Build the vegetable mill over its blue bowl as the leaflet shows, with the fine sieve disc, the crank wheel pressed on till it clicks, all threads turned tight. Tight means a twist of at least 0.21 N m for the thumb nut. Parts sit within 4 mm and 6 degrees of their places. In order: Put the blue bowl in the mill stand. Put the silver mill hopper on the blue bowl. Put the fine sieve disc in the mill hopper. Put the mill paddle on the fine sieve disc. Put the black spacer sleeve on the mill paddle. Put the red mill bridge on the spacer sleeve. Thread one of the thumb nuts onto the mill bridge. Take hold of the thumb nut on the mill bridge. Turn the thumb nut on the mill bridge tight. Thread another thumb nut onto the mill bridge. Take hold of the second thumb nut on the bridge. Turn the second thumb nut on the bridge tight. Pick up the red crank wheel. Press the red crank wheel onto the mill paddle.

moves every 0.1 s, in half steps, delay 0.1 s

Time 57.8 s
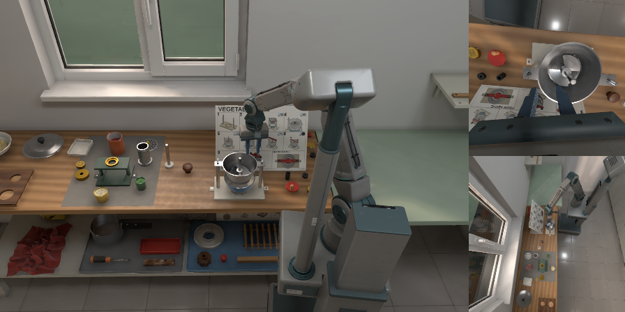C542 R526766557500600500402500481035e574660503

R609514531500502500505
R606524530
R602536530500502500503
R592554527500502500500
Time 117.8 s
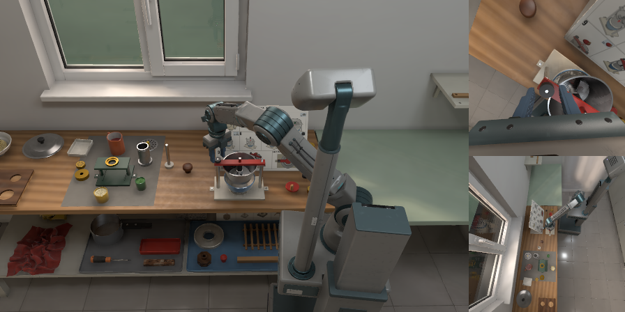C542 R488771553500600500576499565042e531678485

R569472533500464500500e540468516
R589482543501448502500e550464527
R601494547498434501500
R603502546500426500503
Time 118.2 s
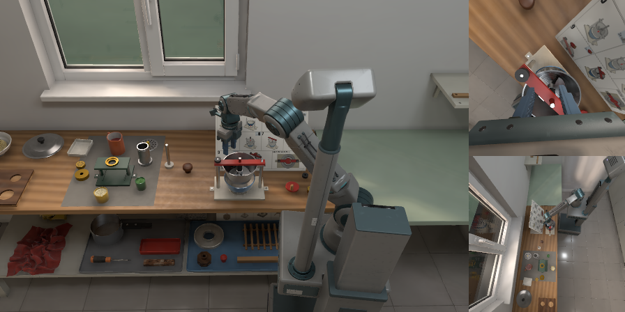C542 R502766560500600501554500584042e538672487

R603508544500422500500
R603512540500418500500
R603516533500416500500
R601520528500416500500
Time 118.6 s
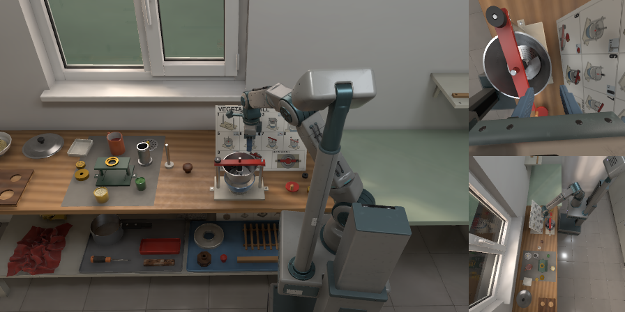C542 R523768568500600500501500600045e550667495

R599526522500416500500
R596530519500416500503
R596536513500416500500
R596538506500416500500
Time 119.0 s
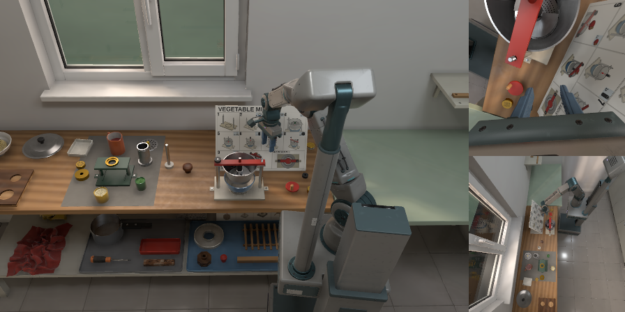C542 R543773572500600500446500584048e561664502

R598544501500416500500
R599548499500416500500
R599554497500420500500
R596558496500422500500
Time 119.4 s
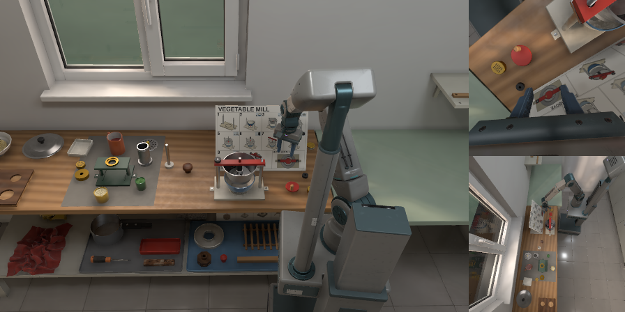C542 R563783572500600500408500539048e573663509

R594562494500428500500
R587566495500438500500
R571568496500454500500
R550564497500470500500
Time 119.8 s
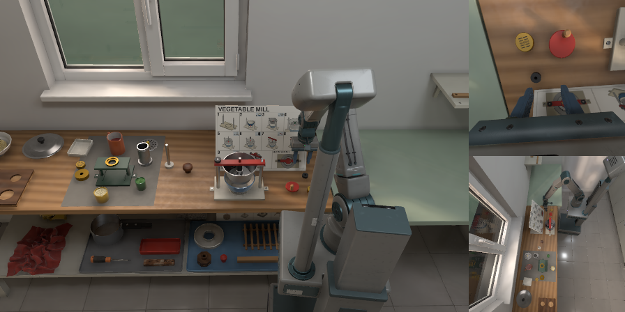C542 R581795571500600500400500493048e584666517

R528550496
R514534497500496500500
R504516499
R501506502
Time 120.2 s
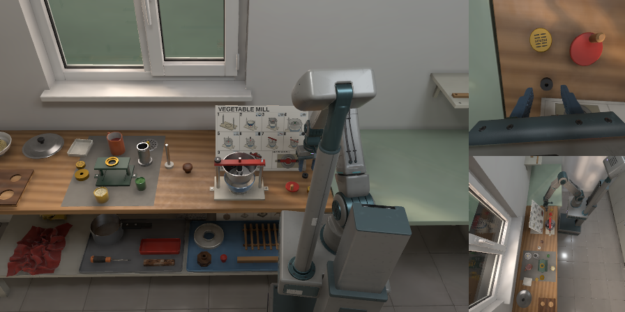C542 R586805571500600500401500484048e589671524

hold
R500500500
hold
R500508500
R501522504
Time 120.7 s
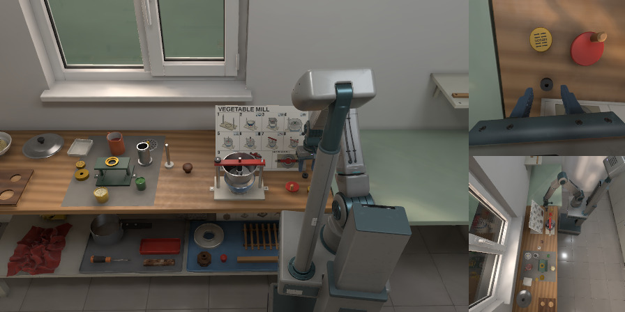C542 R586805571500600500401500484048e589672525

R499536504
R499544504
R500540500500502500500
R500530500
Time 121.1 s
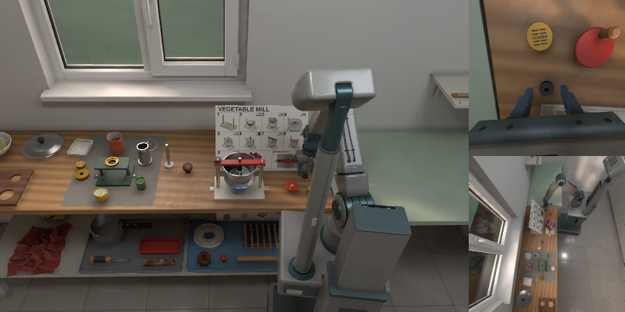C542 R586813572500600499401500484048e588676529

R500518500
hold
hold
hold
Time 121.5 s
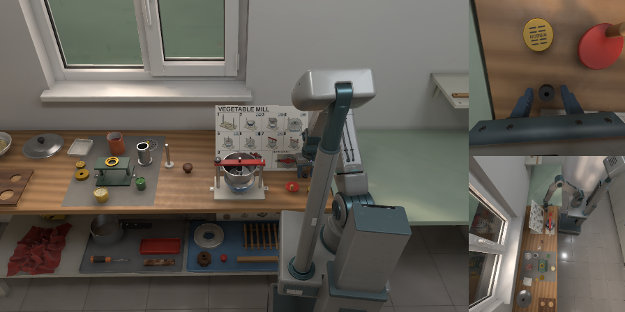C542 R586816572500600500401500485048e588679531

R502500499502500499460
R500500500502500499460
R500500500500500500463
hold
hold
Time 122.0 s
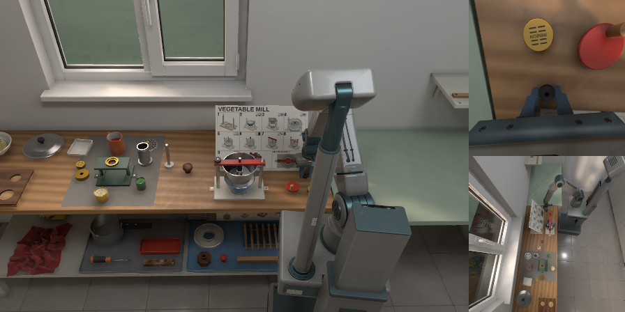C542 R586816572500600500401500485027e588679531

hold
R500484500
R497466499500496500500
R489450493500478500500
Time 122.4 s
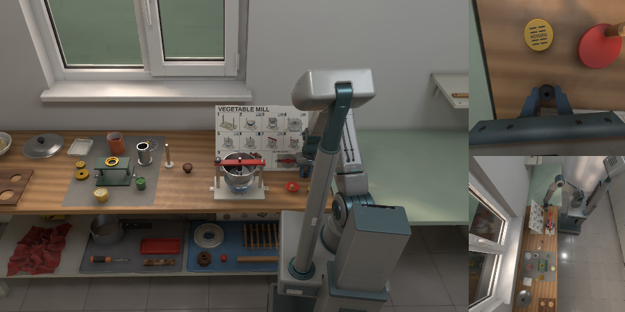C542 R586814572500600500401500485027e588679531

R477446489500456500500
R470448487500436500500
R466454487500422500500
R467460484500416500500
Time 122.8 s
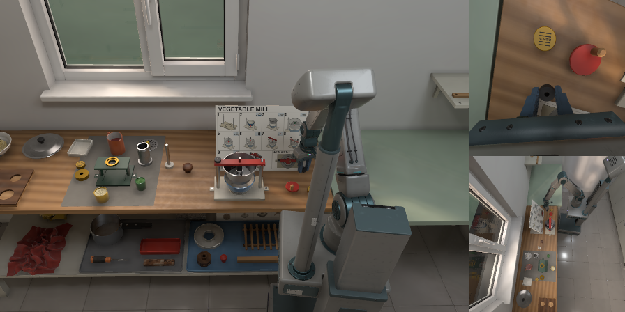C542 R582804570500600500412500453027e589671524

R467464484498414501500
R469466485498416501500
R470468487500416500500
R470470487501416502500
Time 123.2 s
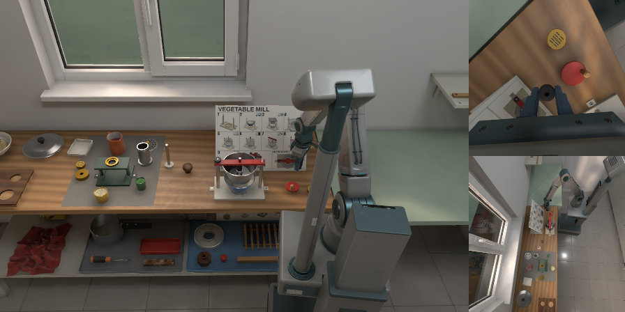C542 R575796567500600500454500411027e592667519

R470472487500414500500
R473472489500416500500e511488488
R471472489500416500500e511488488
R470472487500416500500e513490489
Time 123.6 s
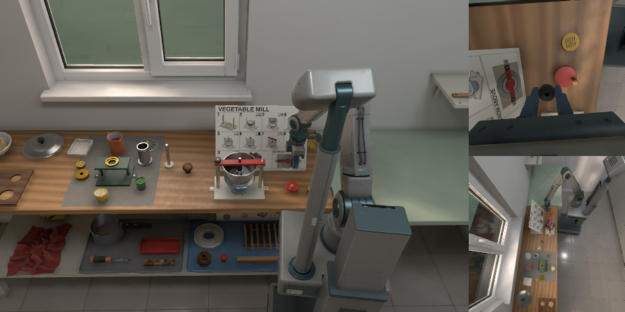C542 R569791564501600500512500401027e595664516

R473474489500414500500e516494490
R473474489501416502500
R472474487499416503500
R472474487500416500500
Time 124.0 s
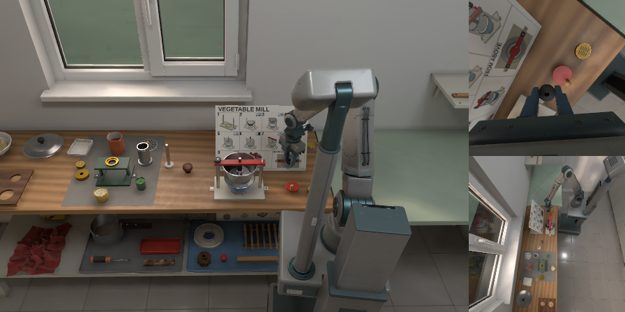C542 R563785562500600501566500425027e598662514

R470474487500414500500
R470472487500414500500
R470472487500416500500
R470472487500416500500
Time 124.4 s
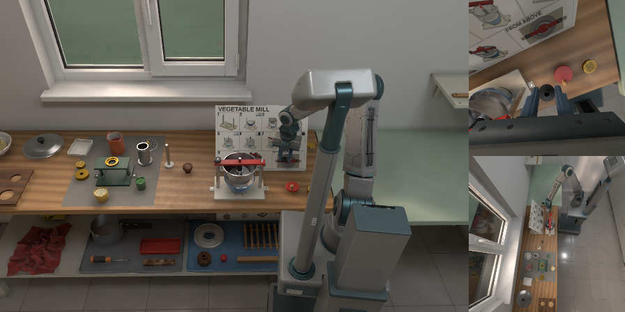C542 R557780559501600500597500476027e602662513

R467472486500414500500
R466470487499414503500
R465470485501416502500
R460468482500416500500
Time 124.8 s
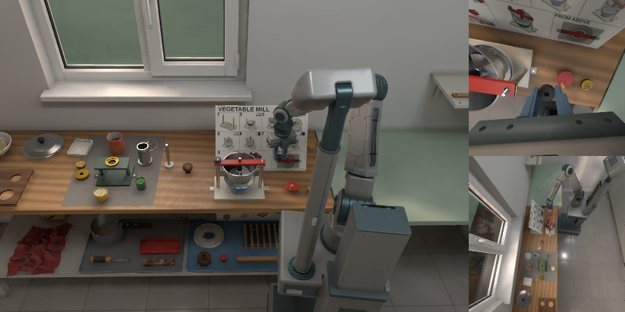C542 R551774557500600501594500535027e605662513

R457466479500418500500
R452466479498434501500e519520525
R455472480500456500500e523528534
R463486486500478500500
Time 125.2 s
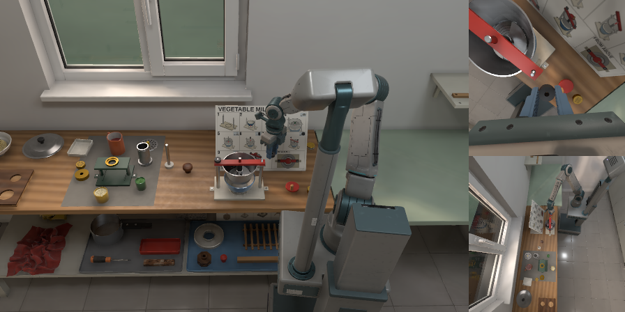C542 R541767553500600501564500576027e607664515

R473500490
R485504493
hold
R502500499501500502500
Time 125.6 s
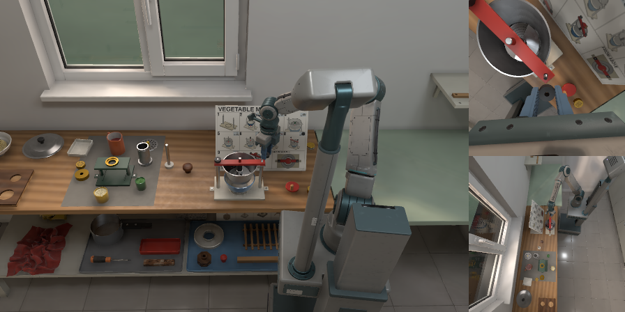C542 R537767551500600501560499580027e607667519

hold
hold
hold
R487506507499500498500
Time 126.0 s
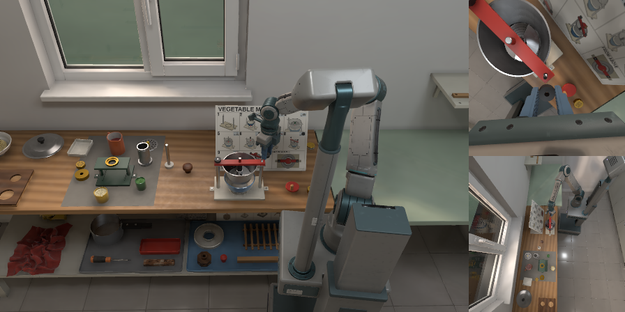C542 R537767551499600501560500580027e608666519

R479512512
R479520512
R488520508
R495520504
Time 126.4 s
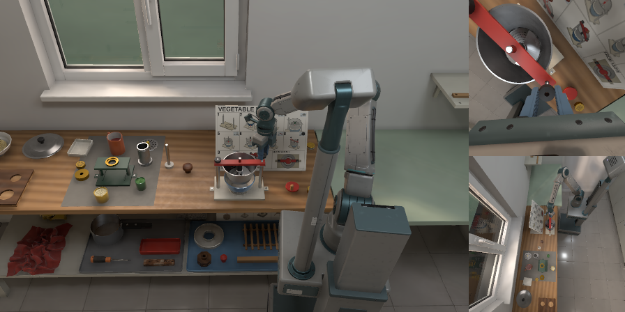C542 R534769553500600500560499580027e605669522

R499518503
R500518500
R500516500
R500510500
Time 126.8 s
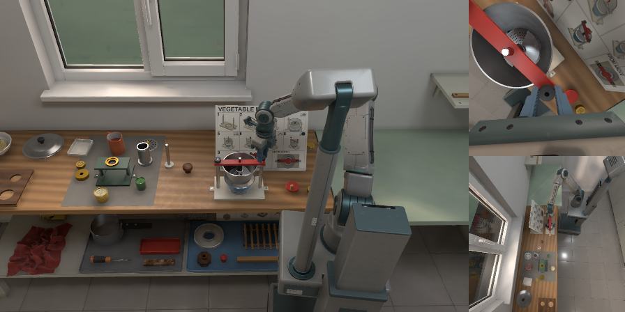C542 R533773553500600501560499580027e604671524

R500504500
hold
hold
R500502500500526500500
R498502501500556500500
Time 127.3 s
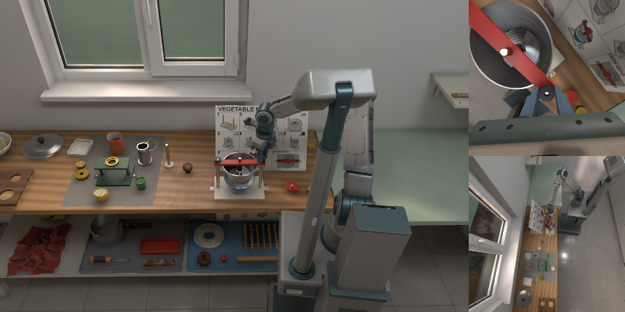C542 R533774553500600501560499580027e603671525

R498502501500588500500
R498502501500608500500
R498502501500620500500
R498502501500622500500
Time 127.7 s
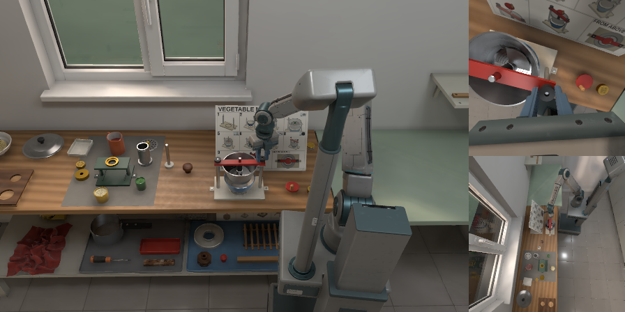C542 R533774553500600501596499529027e599667521

R498502501500622500500
R498502501500624500500
R498502501500624500500
R498502501499622498500
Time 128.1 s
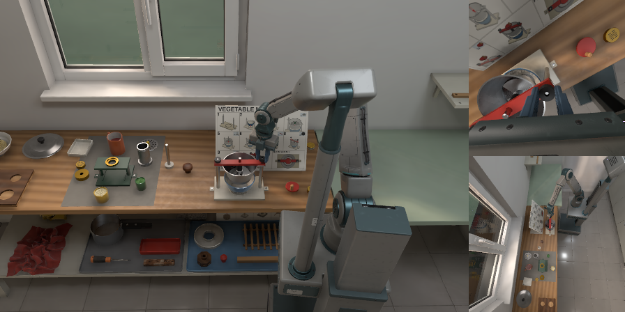C542 R533774553500600501584500446027e592663514

R498502501498622501500
R498502501498624501500
R498502501499624498500
R498502501499622498500
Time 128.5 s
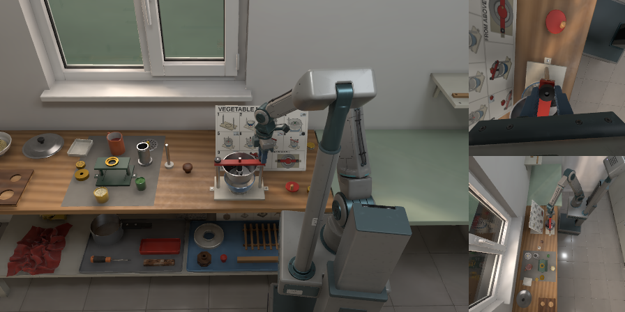C542 R533774553500600500515500401027e586660509

R498502501500622500500
R498502501500624500500
R498502501500624500500
R498502501500622500500
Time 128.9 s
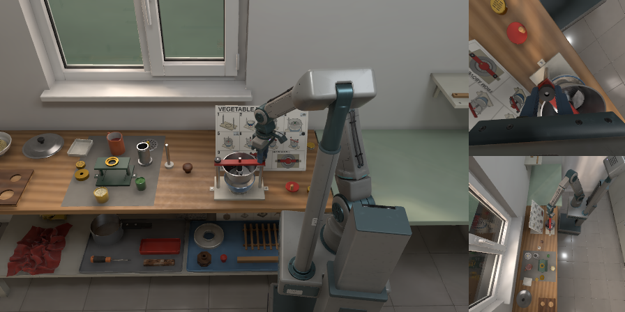C542 R533774553500600500435500424027e580659505

R498502501500622500500
R498502501500622500500
R498502501500624500500
R498502501500624500500
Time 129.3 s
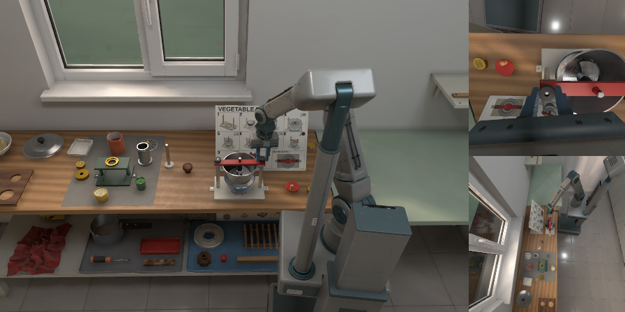C542 R533774553500600500400500499027e575658501

R498502501500622500500
R498502501500622500500
R497502499500622500500
R497502499500622500500
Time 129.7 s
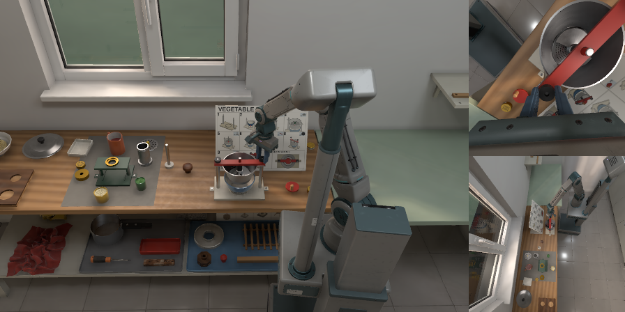C542 R533774553500600501434499575027e570658498

R497502499500622500500
R497502499498624501500
R497502499498624501500
R497502499500620500500
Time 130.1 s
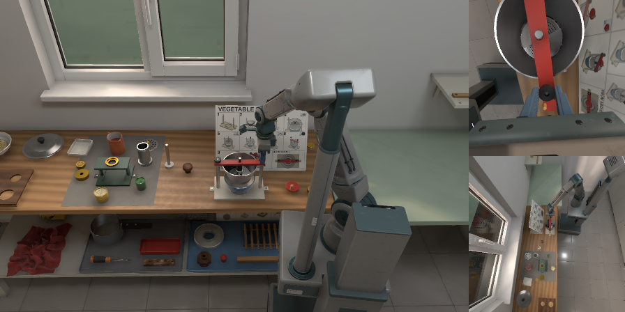C542 R534774553500600501514499599027e565658494

R497502499500612500500
R497502499498600501500
R497502499498578501500e472508487
R497502499500554500500e466510482
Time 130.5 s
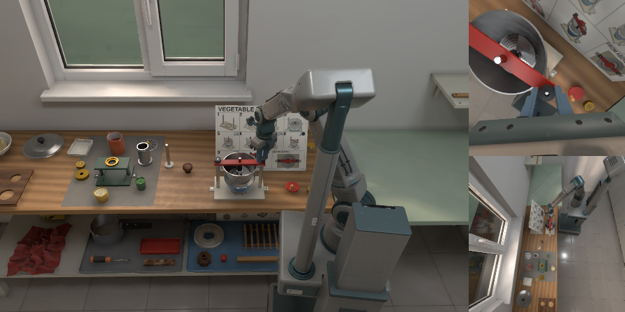C542 R534774553500600501577500563027e560659491

R496502499500528500500
hold
R496502499500502500500
hold
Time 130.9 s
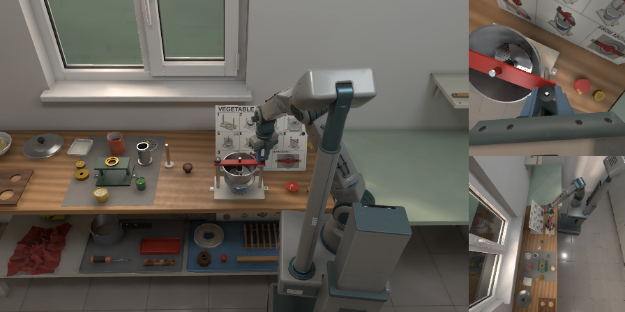C542 R534774553500600501588499548027e556660488

hold
R497502499498498501511
hold
hold
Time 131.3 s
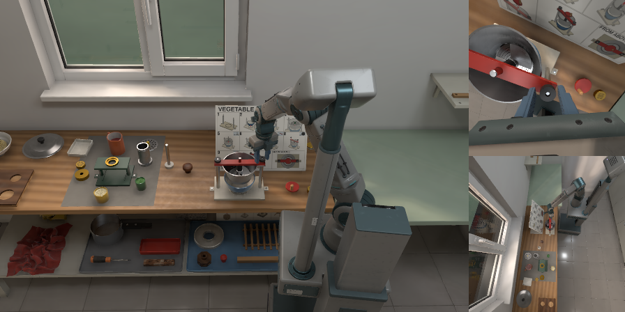C542 R533774553500600500588500548038e556660488

hold
R500500500500486500500e494502496
R500500500500462500500
R500500500500432500500e505498502
